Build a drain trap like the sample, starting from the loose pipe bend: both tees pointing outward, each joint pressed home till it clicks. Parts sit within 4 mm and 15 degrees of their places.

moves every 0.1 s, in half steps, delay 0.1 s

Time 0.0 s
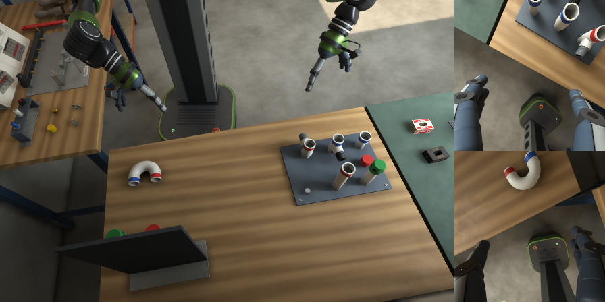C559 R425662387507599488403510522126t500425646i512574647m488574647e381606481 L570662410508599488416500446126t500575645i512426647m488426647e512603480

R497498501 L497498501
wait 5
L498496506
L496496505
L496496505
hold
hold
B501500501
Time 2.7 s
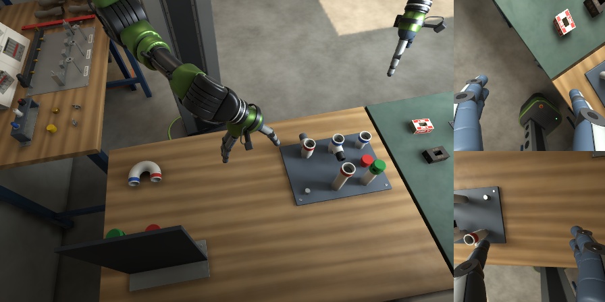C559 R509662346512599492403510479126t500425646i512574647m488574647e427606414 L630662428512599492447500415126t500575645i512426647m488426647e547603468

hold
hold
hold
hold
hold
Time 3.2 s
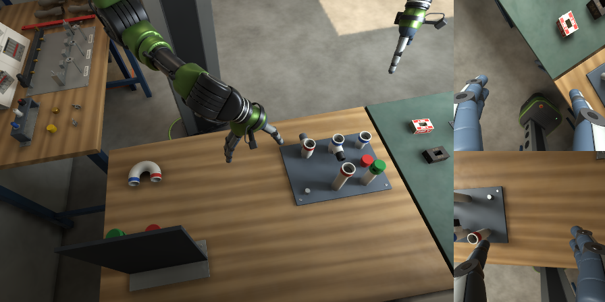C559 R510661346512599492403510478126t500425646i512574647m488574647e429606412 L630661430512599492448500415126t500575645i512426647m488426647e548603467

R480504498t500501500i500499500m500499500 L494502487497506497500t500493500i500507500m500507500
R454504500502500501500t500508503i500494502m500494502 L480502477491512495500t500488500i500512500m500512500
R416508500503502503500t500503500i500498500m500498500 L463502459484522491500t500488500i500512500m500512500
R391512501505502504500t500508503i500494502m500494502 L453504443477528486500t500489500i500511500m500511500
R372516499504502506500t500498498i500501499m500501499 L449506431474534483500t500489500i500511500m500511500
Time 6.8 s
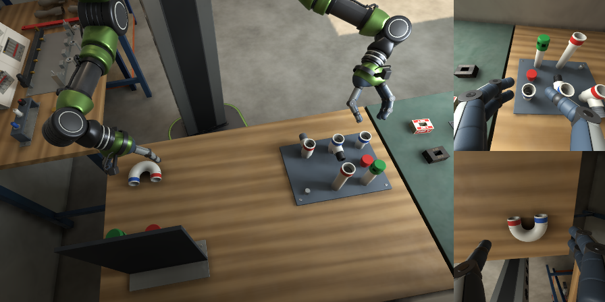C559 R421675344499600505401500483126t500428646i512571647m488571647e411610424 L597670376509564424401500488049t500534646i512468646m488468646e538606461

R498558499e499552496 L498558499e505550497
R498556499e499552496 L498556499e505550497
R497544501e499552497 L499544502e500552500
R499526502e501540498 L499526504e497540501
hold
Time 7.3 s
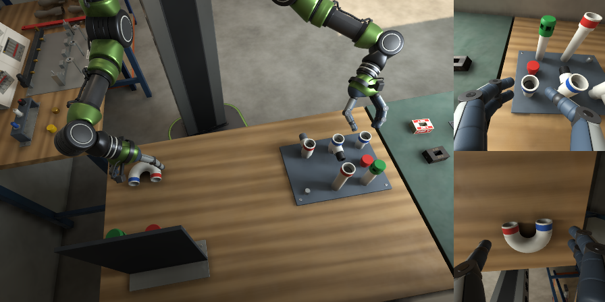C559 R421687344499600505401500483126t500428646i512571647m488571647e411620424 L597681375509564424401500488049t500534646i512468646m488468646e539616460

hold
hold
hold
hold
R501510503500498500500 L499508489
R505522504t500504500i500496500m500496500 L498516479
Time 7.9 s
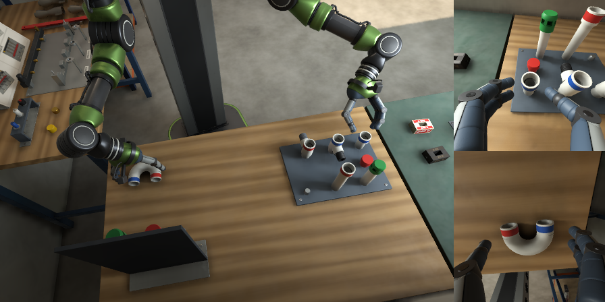C559 R421688344499600505401500483126t500428646i512571647m488571647e411623424 L597683376509564424401500488049t500534646i512468646m488468646e538619461

R506536502t500509503i500493502m500493502 L499522470502502501500
R504546501t500503500i500498500m500498500 L498524472
R502546501t500510502i500493502m500493502 L498516480
R499538502t500521503i500484503m500484503 L497508491
R499524502t500502500i500498500m500498500 L499502497
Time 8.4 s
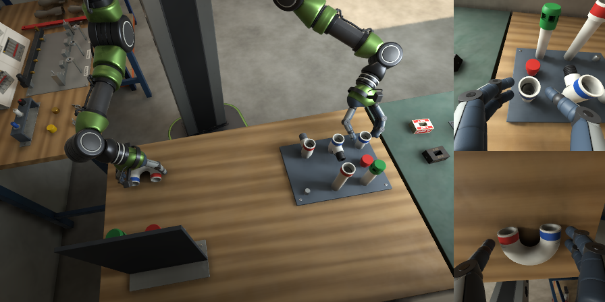C559 R422695344499600505402500483114t500434647i512566648m488566648e411623423 L597687370508565425401500489049t500534646i512468646m488468646e542617457

Rt500491497i500505498m500505498
Rt500488496i500507497m500509497
Rt500497498i500502498m500502498 Lt500496500i500504501m500504501
Rt500503499i500497499m500498499 Lt500495500
Rt500506500i500495500m500496500 L499498502t500495500i500505500m500505500
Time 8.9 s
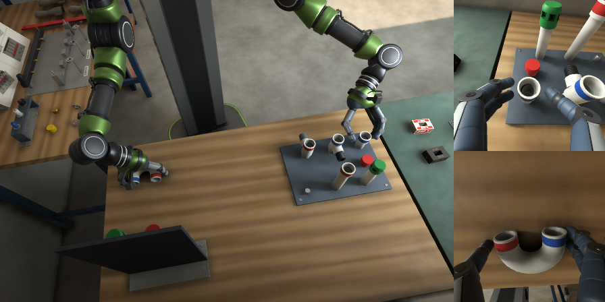C559 R422699344499600505402500483117t500432645i512566647m488566647e411623422 L597687370509565425401500489048t500533646i512468646m488468646e543617456

Rt500505500i500495500m500495500 Lt500494500i500506500m500506500
Rt500506500i500495500m500495500 Lt500494500i500506500m500506500
Rt500506500i500495500m500495500 Lt500494500i500505500m500505500
Rt500506500i500494500m500495500 Lt500494500i500506500m500506500
Rt500501500i500499500m500499500 Lt500494500i500506500m500506500
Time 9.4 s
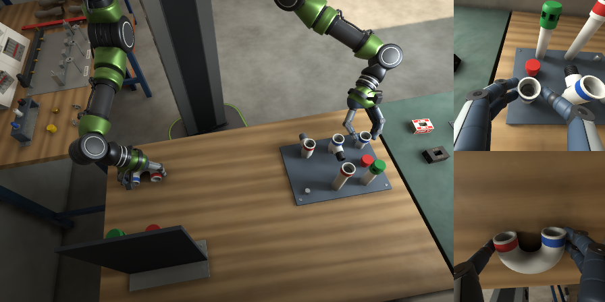C559 R422698344499600505402500483102t500440645i512560646m488559647e411623422 L597687370509565425401500489032t500525646i512476647m488476647e543617456

Rt500516502i500487502m500488502 Lt500498499i500502499m500501499
Rt500532499i500475501m500477501 Lt500491496i500507497m500507497
Rt500545495i500465499m500467499 Lt500483493i500513495m500512495
Rt500543495m500467499 Lt500478491i500517494m500517494
Rt500543494i500463498m500465498
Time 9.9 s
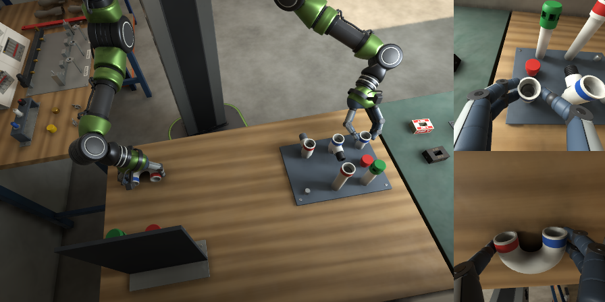C559 R422699344499600505402500483097t500444645i512559646m488558647e411623422 L597688370509565425401500489027t500522645i512478646m488478646e543617456

Rt500542494 Li500517494
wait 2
R501480503499498497500
R508464502497496495500
R525460506488492490500
R546468508478486483500
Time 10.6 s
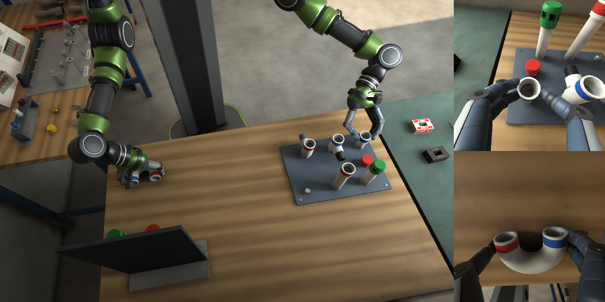C559 R423696344500600504402501482097t500444645i512559646m488558647e411623423 L597688370509565425401500489026t500521645i512478646m488478646e543617456

R560478511472482476500
R564484510469478473500 L499494502
R566488511469478473500 L497478501
R567490509467478473500 L497454501
R565492508467480473500 L496422501
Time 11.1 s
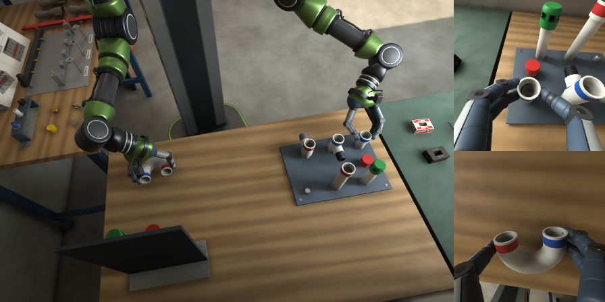C559 R435691345516598487406511468097t500444645i512559646m488558647e411623432 L597687370508565425401500489026t500521645i512478646m488478646e542617457

R565492508467480473500 L490396499
R564492510469478473500 L469388492500506500500
R566490511469478473500 L442394486500510500500
R567492509467478471500 L411418476500516500500
R567492509467478471500 L390444471500520500500
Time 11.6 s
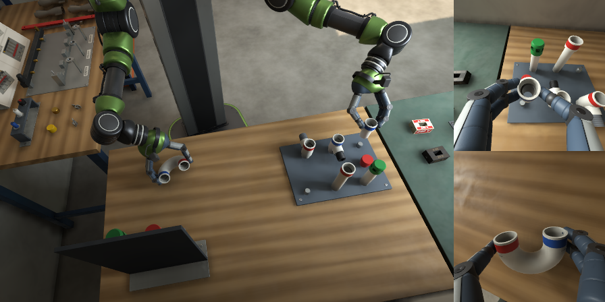C559 R449689346538587469415519450097t500444645i512559646m488558647e411623439 L593667369507566425400500491026t500521645i512478646m488478646e535620460

R565492506467480473500 L374466466500524500500
R565492508469480473500 L371480465500526500500
R565492508469478473500 L366490466502526501500
R567492509467478473500 L368494466502526501500
R567492507467478473500 L366498466502524501500
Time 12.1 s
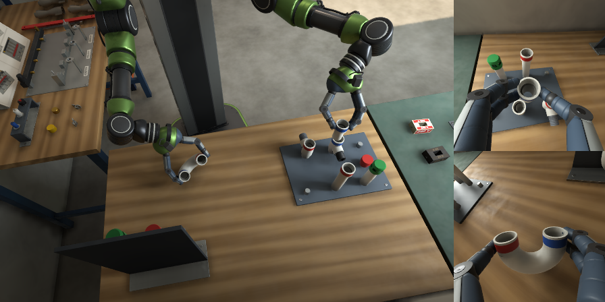C559 R464688347559569458428521433097t500444645i512559646m488558647e411623440 L568660362495566425400501507026t500521645i512478646m488478646e526622462

R567494507467478473500 L369500464500524500500
R565492506469478473500 L366502466500524500500
R565494506469478473500 L368502466500526500500
R567492507467478473500 L368502466502526501500
R567494507467478473500 L369504464502526501500
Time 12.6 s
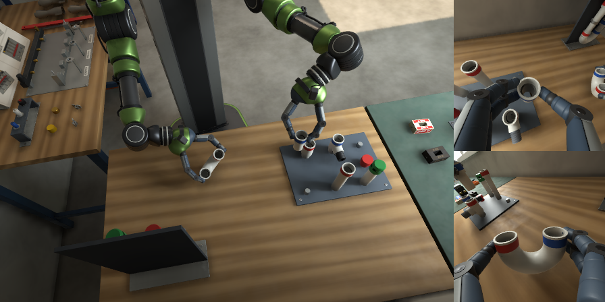C559 R479686348578544455444516418097t500444645i512559646m488558647e411623434 L539660354482567428403501525026t500521645i512478646m488478646e521622463

R567494507469478473500 L369508464502526501500
R566494504469480473500 L369510464502524501500
R558502504474482477500 L371516465502522501500
R547512504479486481500 L374520468500520500500
R528524505487490489500 L395522475500514500500
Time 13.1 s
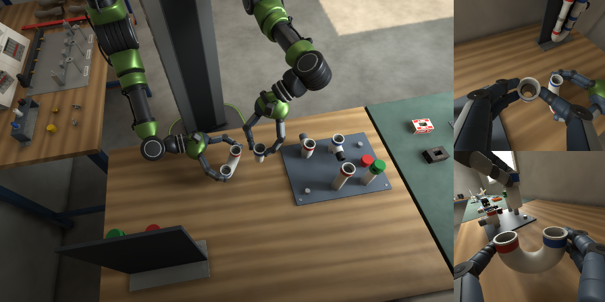C559 R494685349590518461459505409097t500444645i512559646m488558647e415622420 L511662346470569434409500542026t500521645i512478646m488478646e519622458

R513528504 L419522483
R503520503496498499500 L452516491
hold
hold
hold
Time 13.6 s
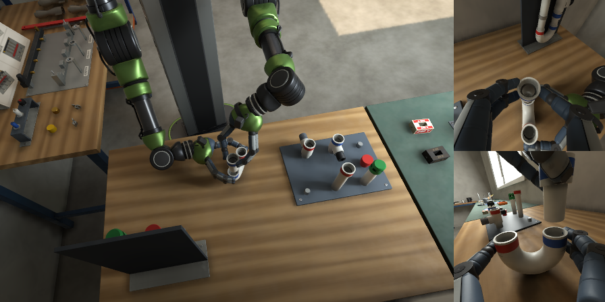C559 R497689350593511464463501407097t500444645i512559646m488558647e420620409 L495666342466569436412500547026t500521645i512478646m488478646e517621455

hold
hold
hold
L499508502501500503500
L500516500501500504500
L500524500501500504500t500481493i500518494
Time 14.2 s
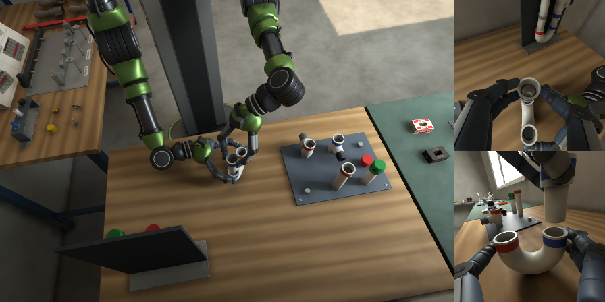C559 R497689350593511464463501407097t500444645i512559646m488558647e420620409 L495667342466569436412500547026t500521645i512478646m488478646e517621454

L501526503
L501524503
L499522502
L499514502
hold
